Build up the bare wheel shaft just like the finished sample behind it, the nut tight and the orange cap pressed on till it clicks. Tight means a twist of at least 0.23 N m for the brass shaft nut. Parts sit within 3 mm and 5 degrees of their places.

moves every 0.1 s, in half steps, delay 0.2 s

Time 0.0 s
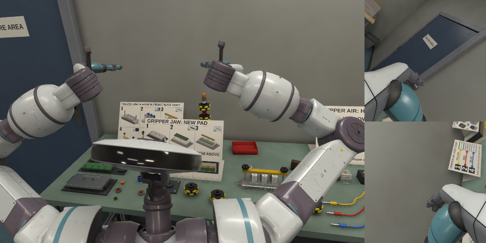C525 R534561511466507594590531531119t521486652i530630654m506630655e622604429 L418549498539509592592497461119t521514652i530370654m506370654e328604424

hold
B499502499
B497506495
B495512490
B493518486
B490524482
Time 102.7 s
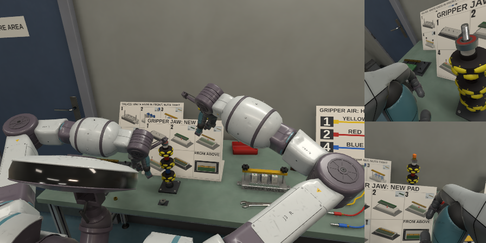C525 R518625498470593520558502582016t524533633i526583635m509554593e594611384 L450668478508599507563501422017t524468633i526416636m509445593e355595466

R502498501502502500500 L550578470492488508500e605500516
R499500502 L534566486493492506500e576498509
R498500500 L518542500497496503500e542496503
L507520503498498500500
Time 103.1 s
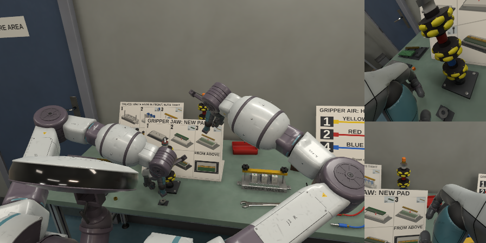C525 R522624499470593522560500580016t524533633i526583635m509554593e595611382 L461685470501600501570500429017t524468633i526416636m509445593e377593469

L500506500
hold
hold
L503510505
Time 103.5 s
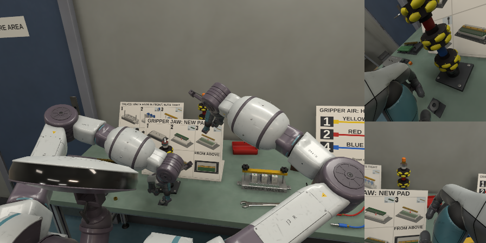C525 R522624499470593522560500580016t524533633i526583635m509554593e595611382 L463689470500600500571500430017t524468633i526416636m509445593e380594469

L504520509
L505530511
L505536513t500498500i500502500
L504534509t500495500i501505500
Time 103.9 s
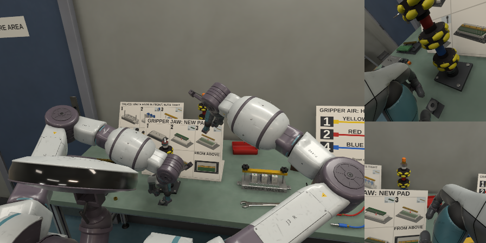C525 R522624499470593522560500580016t524533633i526583635m509554593e595611382 L463692471500600500571500429017t524468633i526416636m509445593e381596470

L503524503i501505500
L500512500i501505500
Lt500498500i500505500
Li500505500
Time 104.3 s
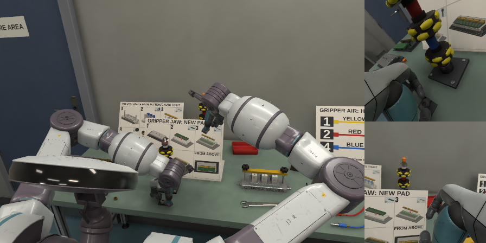C525 R522624499470593522560500580016t524533633i526583635m509554593e595611382 L464698473500600500571500429011t524464633i526420636m509445593e382600471

Lt500502499i500501499
Lt500499499i500502498m500500497
Lm500501496
Lt501496499i501503499
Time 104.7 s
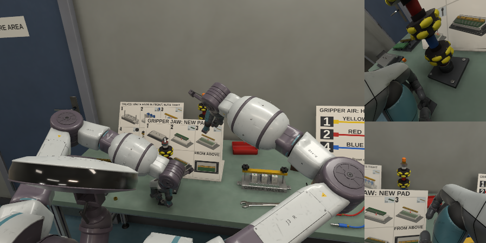C525 R522624499470593522560500580016t524533633i526583635m509554593e595611382 L464698473500600500571500429010t524465633i526423635m509445592e382600471

Li501504499m500500496
Lt500496499m500500496
Lm500500496
Lt500498499i500503499m500500496
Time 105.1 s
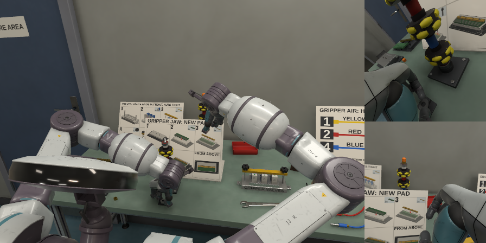C525 R522624499470593522560500580016t524533633i526583635m509554593e595611382 L464698473500600500571500430008t525463633i527424635m509446587e382600471

hold
Lm500499498
L500498500
L500484500500504500500e497484495
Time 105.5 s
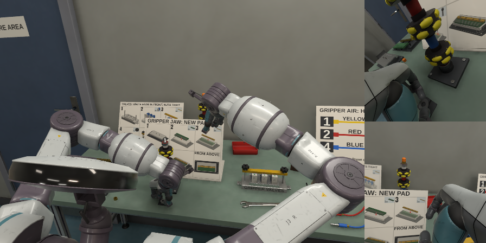C525 R522624499470593522560500580016t524533633i526583635m509554593e595611382 L464698473500600500571500430008t524463632i526424635m509446583e382600471

L500464500500510500500e488472491
L501434498500516500500t500498500e474454484
L499408496500522500500m500500499e463444476
L498394492500526500500t500497499e454440472
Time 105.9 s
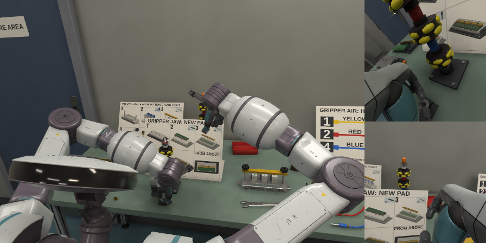C525 R522624499470593522560500580016t524533633i526583635m509554593e595611382 L464693473500600500567500426007t524463632i527425635m509445582e379594469

L497392486500528500500t500496499i500503499e451442468
L495392479500528500500i501504499m500499499e451446466
L492394473498530500500m500499498e449450465
L488396474498532500500t501495498e442456464
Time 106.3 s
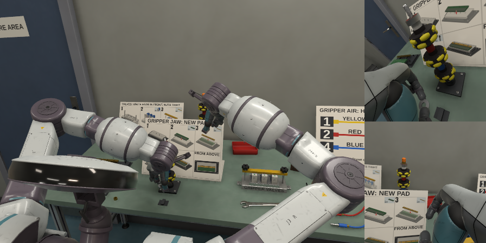C525 R522624499470593522560500580016t524533633i526583635m509554593e595611382 L464670470500600500551500414007t524463633i527426635m509445581e369581462

L483402481500532500500e436466464
L479414517500534500500m500500499e424506481
L478424556498536500500e418542499
L475442586498532499500e424546499
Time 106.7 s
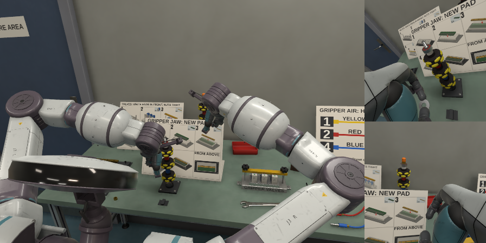C525 R522624498470593522560500580016t524533633i526583635m509554593e595611382 L461647466500600501529501404007t523463633i527427635m509444579e355576456

L476454598500530498500e435554503
L481460601501530498500e449564510
L489466603502530500500e465550508
L512474594500532500500e490528509
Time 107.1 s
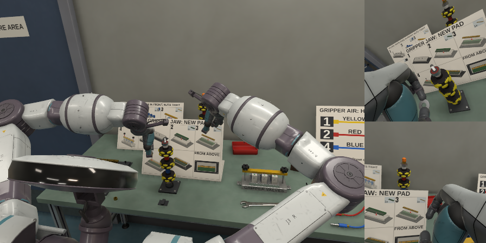C525 R522624499470593522560500580016t524533633i526583635m509554593e595611382 L456635484500600499504499400007t523463633i527427635m509444579e341587457

L532482577501532498500e509518512
L541494542501524498500
L538504512501512498500
L524506498
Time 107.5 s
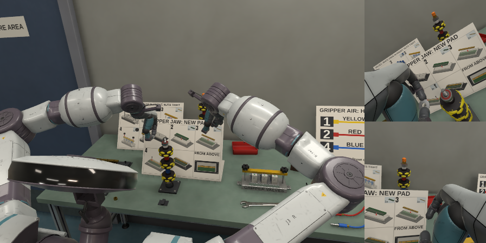C525 R522624499470593522560500580016t524533633i526583635m509554593e595611382 L459629502499600499481499402007t523463633i527427635m509444579e342591459

hold
Lt502494498i500502500
hold
hold
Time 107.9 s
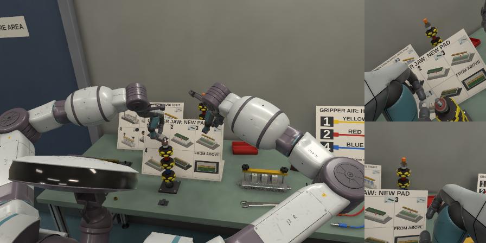C525 R522624499470593522560500580016t524533633i526583635m509554593e595611382 L463630502500600500478500402007t524463633i527427635m509444579e344592460

hold
L510500500489502496500
L518502498475502491500
L520504499471500490500
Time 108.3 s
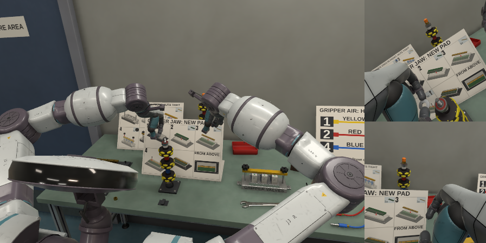C525 R522624499470593522560500580016t524533633i526583635m509554593e595611382 L463630502501600499478499403007t524462634i527426635m509444579e344592461

L521502501471500490500
L522502499471500490500e522514513
L520504497471500492500e521510511
L512506499483500496500
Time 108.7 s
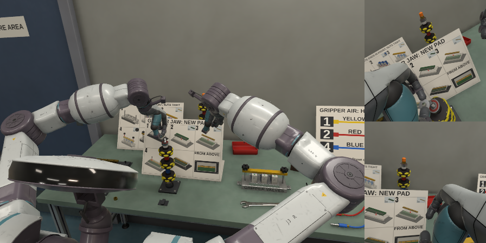C525 R522624499470593522560500580016t524533633i526583635m509554593e595611382 L468630501507597477476480405007t524462634i527426635m509444579e348596464

L502508501
L499510502
L499510502
L500508502
